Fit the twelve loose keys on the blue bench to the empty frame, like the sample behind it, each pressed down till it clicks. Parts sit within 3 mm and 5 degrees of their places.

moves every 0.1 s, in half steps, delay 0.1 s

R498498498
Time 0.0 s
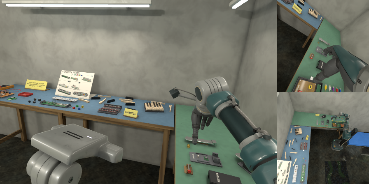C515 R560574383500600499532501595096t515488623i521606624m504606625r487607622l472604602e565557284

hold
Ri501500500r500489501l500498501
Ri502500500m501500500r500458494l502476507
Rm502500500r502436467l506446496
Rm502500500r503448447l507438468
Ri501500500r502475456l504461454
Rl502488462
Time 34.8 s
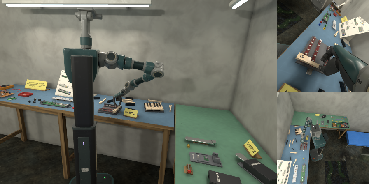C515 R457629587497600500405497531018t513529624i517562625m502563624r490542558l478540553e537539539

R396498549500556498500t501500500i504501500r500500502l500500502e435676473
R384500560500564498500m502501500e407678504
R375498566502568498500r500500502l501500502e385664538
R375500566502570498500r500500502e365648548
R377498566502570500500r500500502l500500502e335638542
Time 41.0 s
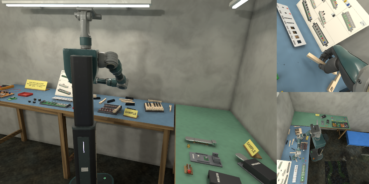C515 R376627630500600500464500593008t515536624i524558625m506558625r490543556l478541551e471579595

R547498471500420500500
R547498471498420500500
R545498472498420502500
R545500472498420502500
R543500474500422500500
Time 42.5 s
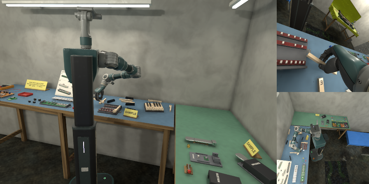C515 R413627608498600500443499418008t515536624i524558625m506558625r490543556l478541551e495554599

R547500471500418498500e479494515
R547498471500418498500e481490514
R546500469500418498500e483488514
R545500470502418498500e483482516
R545500472502420498500e485478516
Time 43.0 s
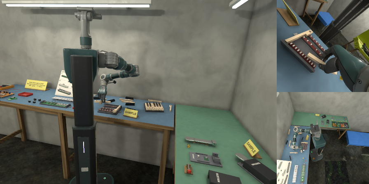C515 R425627600498600498510499400008t515536624i524558625m506558625r490543556l478541551e491551602

R545500472502420498500e488480513
R545500470500420498500
R545498470500420498500
R543498470500424498500
R539500473500430498500
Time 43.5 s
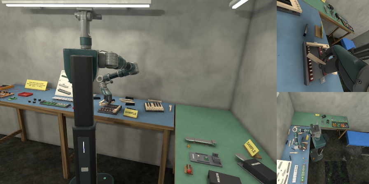C515 R437627593499600498572499431008t515536624i524558625m506558625r490543556l478541551e489547605

R534500476500440498500
R528500479500450498500
R521500483500462500500
R514504489502472500500
R508510492502482500500
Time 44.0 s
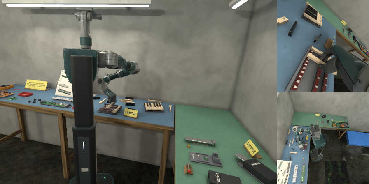C515 R446627588500600498597499474008t515536624i524558625m506558625r490543556l478541551e491546604

R503514495
R501514496500498498500
hold
R500502498500500500500
R498500498
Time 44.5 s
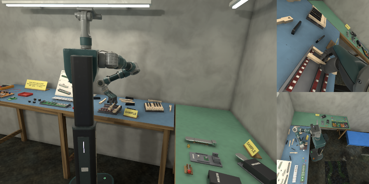C515 R447630587501600499598499482008t515536624i524558625m506558625r490543556l478541551e490547604

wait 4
R497500497
hold
hold
R498498498
hold
hold
R499506494498500500500
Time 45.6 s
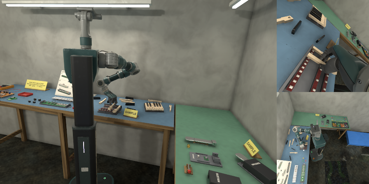C515 R447630587501600499598499482008t515536624i524558625m506558625r490543556l478541551e490547604

R499512494
R499516494498502500500e498502500
R497514497i499492498m500494498
R498510498
R498508498
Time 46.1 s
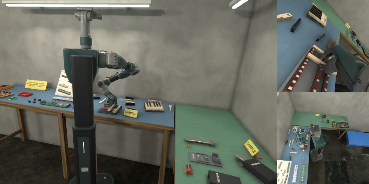C515 R447633587500600498598499481008t515536624i524558625m506558625r490543556l478541551e489548604

hold
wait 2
R498498498
R497496497
R499496496502502500500
R499498496504504499500
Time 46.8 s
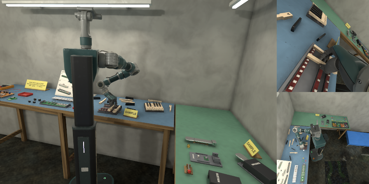C515 R447634587500600498598499481008t515535624i524558626m506558626r490543556l478541551e489548604

R499502496
R497506497
R499506496
R499504496
hold
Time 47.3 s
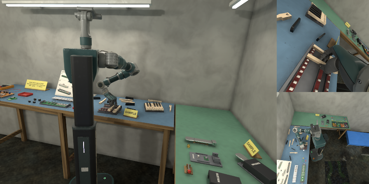C515 R447634587501600499598499479008t515535624i524558626m506558625r490543556l478541551e489548604

hold
R499504496t502523491i497488494m499490495r500500501l500500501
R499508496500502500500t504534483i496482491m499484491
R499512496t505537481i496481491m499482491
R501516494t505537480
R501520496m498483492r500500499
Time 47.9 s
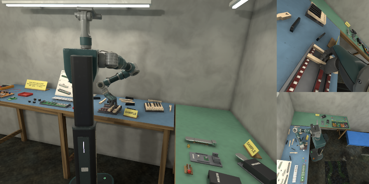C515 R447635587501600499598499479006t515536624i523557625m507557625r490543557l478542552e489549604

R501522496l500500499
Ri497482492m497482490
hold
R502518498
hold
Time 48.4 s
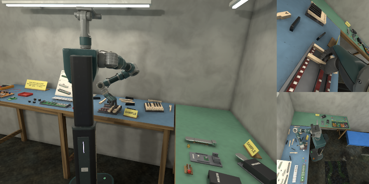C515 R447636586501600500598499479006t515536624i525557625m507557624r490543556l478542551e489549604

hold
R501510494t503521493i497492497m501491497
R501502494t500501500i500501500m500500501
R499496494t500499500m500501500
R499492494t500499500i501502500m499502500
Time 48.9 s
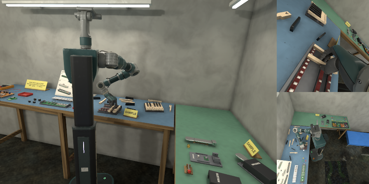C515 R447635587500600499598499479009t514533625i525557625m505557625r490543556l478542551e490549604

R499482494t500499499i500502500m500502499
R499472494500502500500t500502499i500500499m500500499
R499464494500510500500t500496499i500505500m500505500r500499502l500499501
R498464492500520500500t501496500i500505501m501505501r500497503
R497476486500538498500i499505501r500498506l500499504
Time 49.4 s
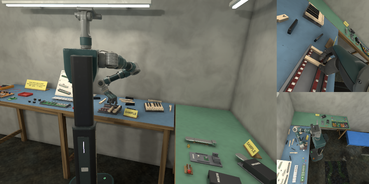C515 R447630586500600499597499474015t514531624i525560624m504561624r490542557l478541551e491547604

R496492480500554498500i499503501m502502501r500499504l501499503
R491500479500568500500r500500503l501499506
R486500481500574500500m501501500r500500502
R478500484500576500500m500501500r500500502
R471500490500576500500r500500502l500500502
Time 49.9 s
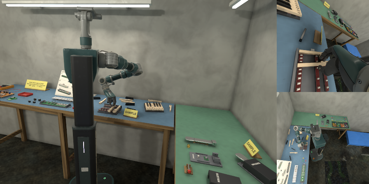C515 R446628582501600499575499434021t515528624i524565626m506564625r490540562l478539557e497548600

R467500499500578500500r500500502e525502482
R466500505500578500500r500500502
R465500516500578500500r500500502l501500501
R466500524500578500500
R467500534500576502500
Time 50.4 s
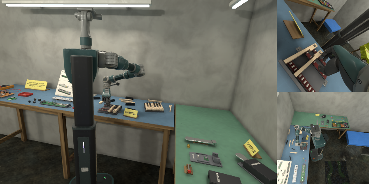C515 R438628583500600498517498401021t515528624i524565626m506565625r490540565l478539559e503549595

R471500543500576502500e526496478
R475500555500576502500e524492480
R481500564500578500500
R489500570500578502500
R498498576500578502500
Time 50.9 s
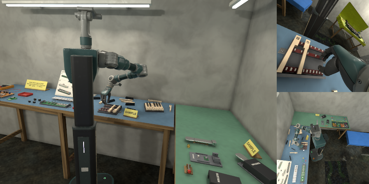C515 R431628597499600497445497416021t515528624i524565626m506565625r490540566l479539560e509549590

R508498582502576502500
R520500590502576500500
R533500593500578500500e527484476
R545498594500578502500
R560498595502576502500
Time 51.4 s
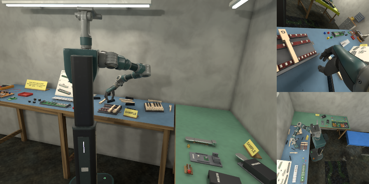C515 R435628617497600498407497463021t515528624i524565626m506565625r490540566l479539560e516547584

R576500592502576500500
R591500588502578500500
R603498586502578502500
R618498579502576502500e526480468
R630498570502576500500e524476470
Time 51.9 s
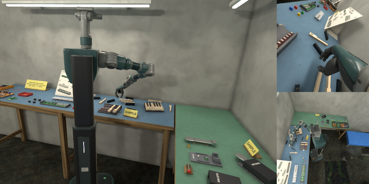C515 R455628641496600501405496530022t515528624i524565626m506565625r490540566l479539560e523544576

R644498560502578500500e524476468
R656498550502578500500
R667498533502578500500
R674498519502576500500
R677498504502574500500
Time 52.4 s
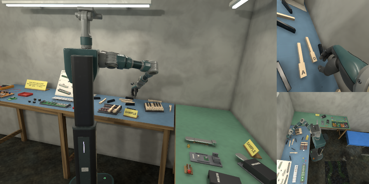C515 R497628657497600504450495587022t515528624i524565626m506565625r490540566l479539560e529538568

R672498491500570498500
R657498480500564498500
R640498473502556500500e510484479
R612498471502546500500
R585500475500534498500
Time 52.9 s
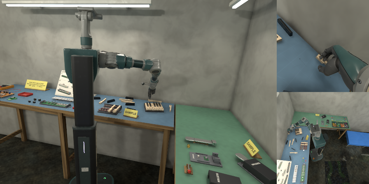C515 R538628654499600506504495600022t515528624i524565626m506565625r490540566l479539560e533534560

R553512480500522498500
R531526485500514498500
R512528491
R501520496500504498500
R495508497
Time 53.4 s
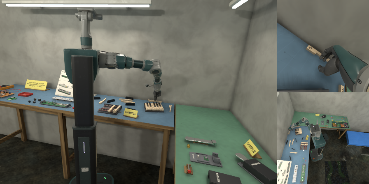C515 R550633651501600505519495598022t515528624i524565626m506565625r490540566l479539560e532535560

hold
Rt500501500
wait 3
Ri500501500
Rt515504500i501513501m500505502r500500501
Rt539523492i502537498m501529505r499500517l500499504
Rt550542477i503563483m500561497r496527548l496507528
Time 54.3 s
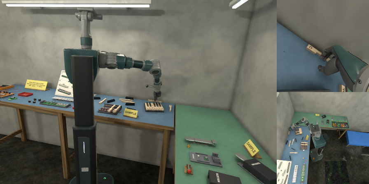C515 R550634651501600505520495598022t518530624i524568626m506566626r490540566l479539560e532535560

Rt536556462i501561474m499573481r492578547l488539544
Rt504557455i500541475m498559472r493598517l479576525
Rt490537470m498533476r496576488l483576498
Rt493514488i499507494m497517489l494543486
Rt499500501i500503498m497503498r500508493l500511492
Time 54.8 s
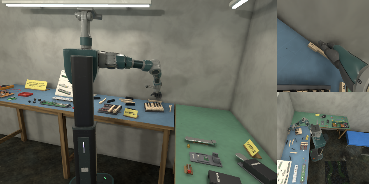C515 R550635648501600503519497598017t563599577i527631609m507631620r483631610l460606599e532536560

Rt497491511i501497502m497462508r501484508l501493505
Rt487486516i501486509m498418485r505432504l507456514
Rt477482515i501484509m500414450r507408468l516424490
Rt476486508i501488507m501447441r506428440l516431461
Rt485491503i501491505l515465454
